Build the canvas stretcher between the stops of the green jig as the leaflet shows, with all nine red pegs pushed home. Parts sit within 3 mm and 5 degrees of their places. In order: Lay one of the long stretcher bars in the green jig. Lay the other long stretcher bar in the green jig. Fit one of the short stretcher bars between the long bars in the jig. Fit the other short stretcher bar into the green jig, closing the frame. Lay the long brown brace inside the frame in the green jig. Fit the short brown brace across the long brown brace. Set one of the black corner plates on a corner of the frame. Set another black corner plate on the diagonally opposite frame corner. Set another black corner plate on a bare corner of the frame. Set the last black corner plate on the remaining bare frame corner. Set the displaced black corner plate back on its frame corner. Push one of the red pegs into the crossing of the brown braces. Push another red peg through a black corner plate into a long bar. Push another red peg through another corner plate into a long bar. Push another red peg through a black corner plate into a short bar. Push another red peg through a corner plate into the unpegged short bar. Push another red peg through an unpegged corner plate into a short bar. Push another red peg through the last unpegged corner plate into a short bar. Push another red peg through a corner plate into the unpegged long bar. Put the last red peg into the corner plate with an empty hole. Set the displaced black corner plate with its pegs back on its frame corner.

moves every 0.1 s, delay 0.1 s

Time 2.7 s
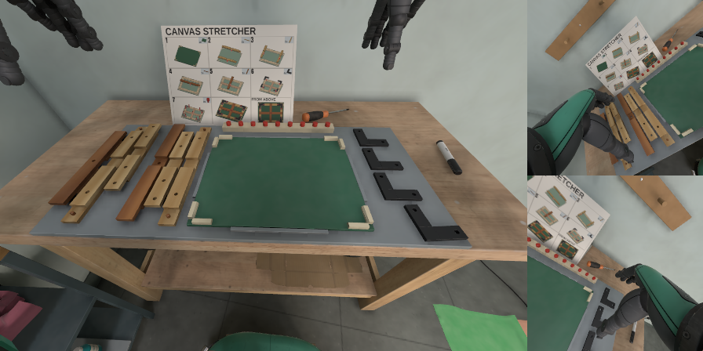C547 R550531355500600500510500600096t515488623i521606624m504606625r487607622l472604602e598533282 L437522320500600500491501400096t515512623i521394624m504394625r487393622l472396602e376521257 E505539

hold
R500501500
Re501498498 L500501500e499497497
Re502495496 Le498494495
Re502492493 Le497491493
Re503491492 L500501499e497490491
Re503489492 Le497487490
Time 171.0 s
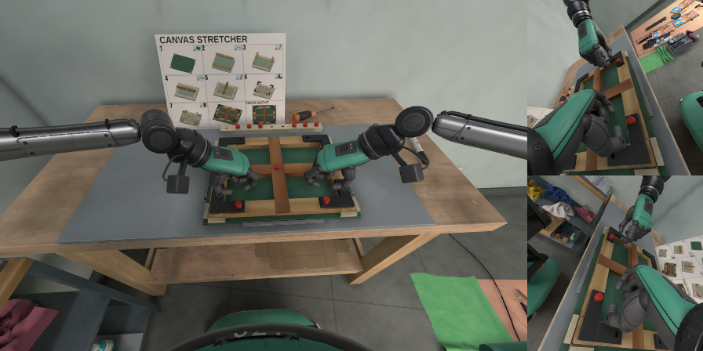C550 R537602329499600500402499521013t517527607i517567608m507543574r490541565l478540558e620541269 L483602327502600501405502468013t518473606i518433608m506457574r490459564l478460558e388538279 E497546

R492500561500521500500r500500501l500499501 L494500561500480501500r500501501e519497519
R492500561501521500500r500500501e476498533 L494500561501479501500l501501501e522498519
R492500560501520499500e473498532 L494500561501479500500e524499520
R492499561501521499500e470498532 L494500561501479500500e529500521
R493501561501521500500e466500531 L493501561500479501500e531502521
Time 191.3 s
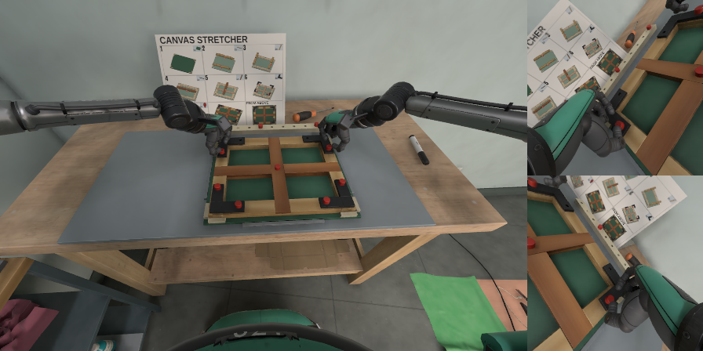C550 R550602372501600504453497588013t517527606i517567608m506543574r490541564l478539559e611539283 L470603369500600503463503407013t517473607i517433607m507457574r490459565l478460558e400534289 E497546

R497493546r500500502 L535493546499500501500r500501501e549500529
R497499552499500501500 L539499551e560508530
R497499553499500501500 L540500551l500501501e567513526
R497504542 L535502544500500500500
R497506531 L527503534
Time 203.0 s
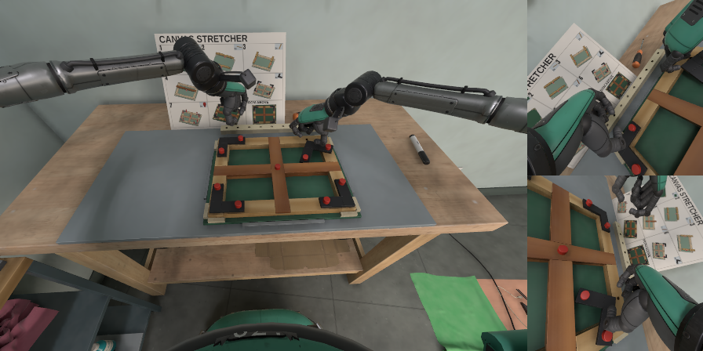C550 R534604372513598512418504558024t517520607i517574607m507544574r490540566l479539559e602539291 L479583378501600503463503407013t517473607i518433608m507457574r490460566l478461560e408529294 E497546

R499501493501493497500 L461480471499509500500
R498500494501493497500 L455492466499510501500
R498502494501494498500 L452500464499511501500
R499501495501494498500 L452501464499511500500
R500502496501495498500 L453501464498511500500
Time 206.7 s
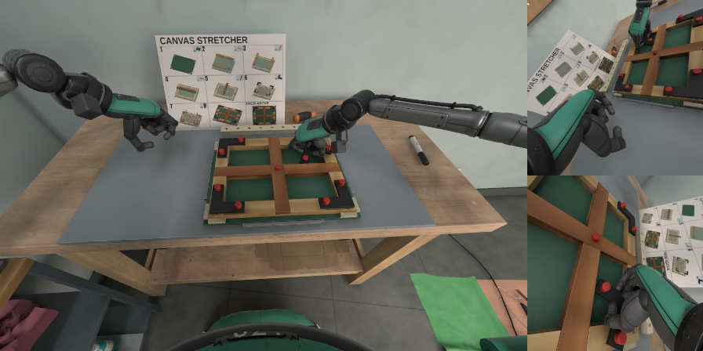C550 R535613368517597518408509539014t517526606i517565607m507544572r490540565l479539558e602543291 L436584346500600500433500425013t517473607i518433608m507457574r490460566l478461560e376535257 E497546

R500498499t500507498i501492497m500500497r500500497l501501497
R500496499m500500497r500500497l501500498
R500492501500501500500m500500497l500500498
R501486502500503500500i502491497m500500497r499500497l500500498
R502485504499508502500
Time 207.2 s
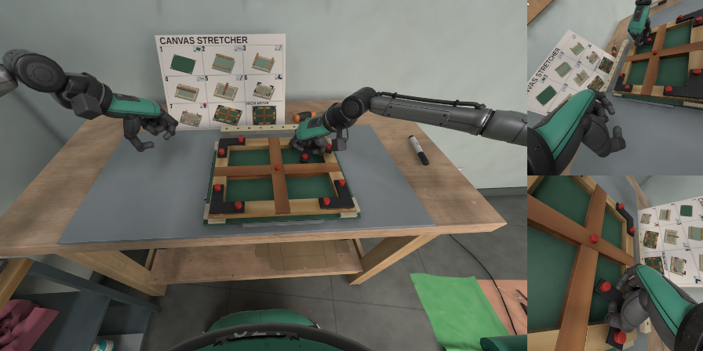C550 R535609369518597518409509540013t517527607i517566608m507544568r490540560l479539554e602542291 L436584346500600500433500425013t517473607i518433608m507457574r490460566l478461560e376535257 E497546

R504489507499516504500m500500497r500501497l500501498
R506494509499521505500e501494500
R506497509499522505500t501507497m500500497r500501498l500501498 Le500497500
R506498509499522505500
R505497510499522505500
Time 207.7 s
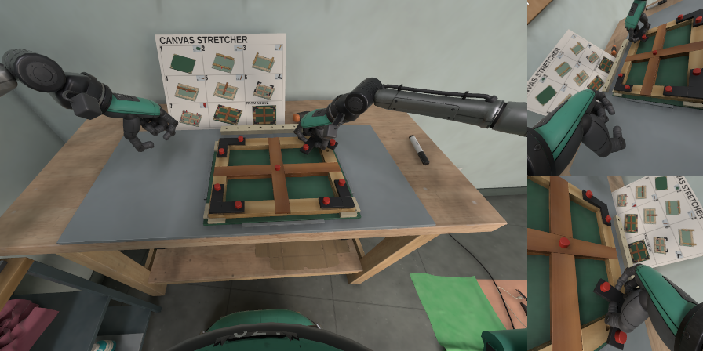C550 R537606372514598511425504566013t517527607i518565608m507544564r490541557l479541552e603539290 L436584346500600500433500425013t517473607i518433608m507457574r490460566l478461560e376535257 E497546

R506498510499522505500m500501499r500501499l500501499
R506498510499522504500
R506498510499522504500
R506498510499522505500r499502499
R507498509499522505500
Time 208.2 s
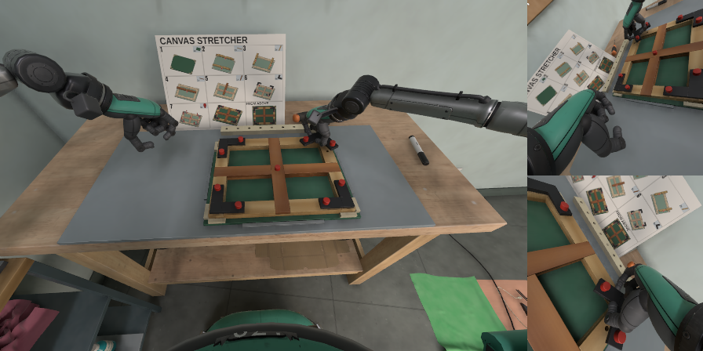C550 R540605378508600504461500592013t518527607i518565608m507545563r490542556l478542551e602540292 L436584346500600500433500425013t517473607i518433608m507457574r490460566l478461560e376535257 E497546

R507498509499522505500e495498505
R506500509499521505500
R504503507499517504500
R503504505499511502500
R502503502500505501500
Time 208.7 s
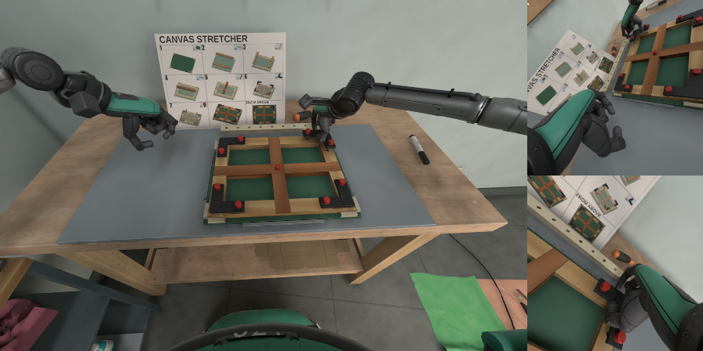C550 R543605382500600500492500600013t518527607i518565608m507545563r490543555l478542551e600539293 L436583345500600500433500425013t517473607i518433608m507457574r490460566l478461560e376534257 E497546

hold
hold
hold
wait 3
R500502499500500497500
R500504498501500495500
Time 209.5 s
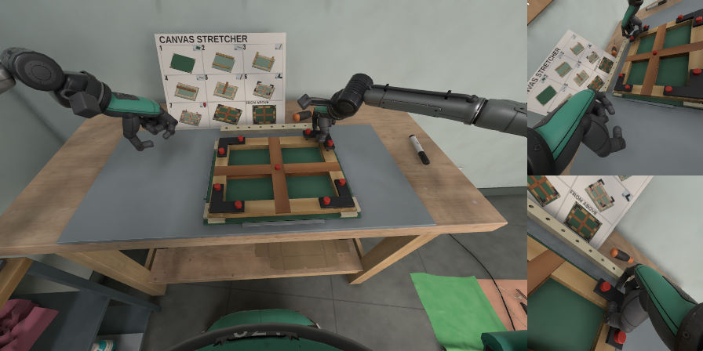C550 R543606382500600501494499600013t518527607i518565608m507545563r490543555l478542551e599540293 L436583345500600500433500425013t517473607i518433608m507457574r490460566l478461560e376534257 E497546

R499504499
R499504499500500499500
R500504500
R501503500
R500503500
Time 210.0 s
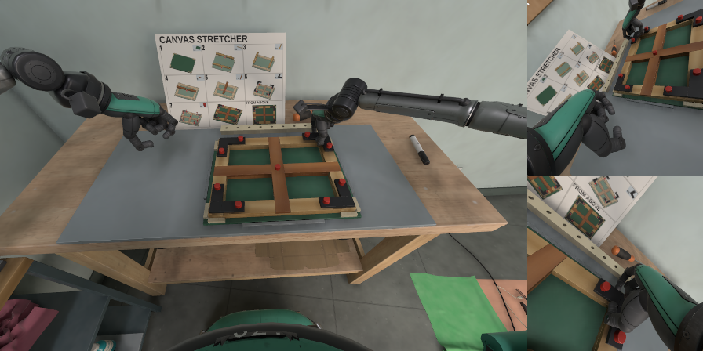C550 R543609382504600501494499600013t518527607i518565608m507545563r490543555l478542551e598541294 L436583345500600500433500425013t517473607i518433608m507457574r490460566l478461560e376534257 E497546

R500503499
R500503499
R500502500
R500501500
R500500500
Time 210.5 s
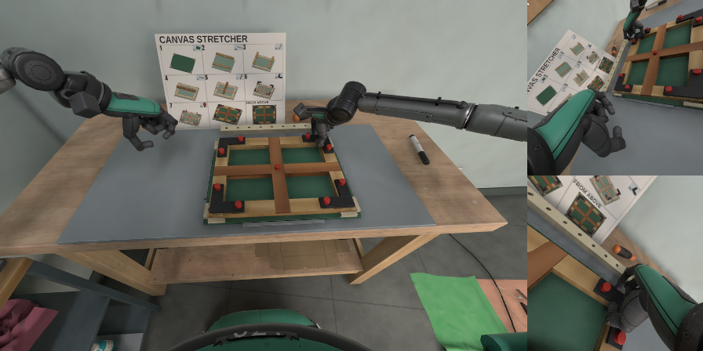C550 R543610382504600501494499600013t518527607i518565608m507545563r490543555l478542551e598541294 L436583345500600500433500425013t517473607i518433608m507457574r490460566l478461560e376534257 E497546

hold
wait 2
Rt500503499i500495498
Rt499500500i500499500
Rt500499500i500501500
Rt500498500i500502500
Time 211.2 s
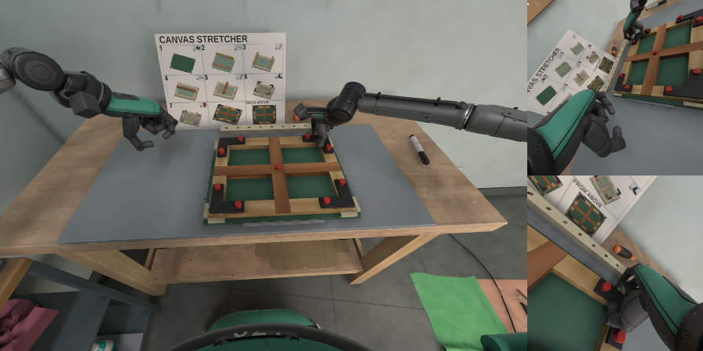C550 R543610382504600501494499600015t517526607i518567609m507545563r490543555l478542551e598541294 L436583345500600500433500425013t517473607i518433608m507457574r490460566l478461560e376534257 E497546

Rt500497500i500502500
Rt500497500i500503500
Rt499495499i499506499m500499504r500498504l500499503
Rm500499506
Rm500500506r500498507l501498506
Rm500500506r500500504l501499503
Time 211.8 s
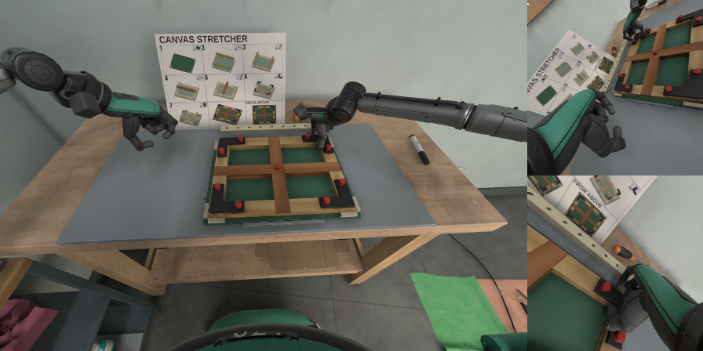C550 R543610382504600501494499600023t517521606i517572608m507544566r490542558l478541553e598541294 L436583345500600500433500425013t517473607i518433608m507457574r490460566l478461560e376534257 E497546

R500495500m500500505r500500504l501498503
R500486500m500499504l501499503
R500473500r500500502
R500461499r500500502e503483498
R500450499l500500501
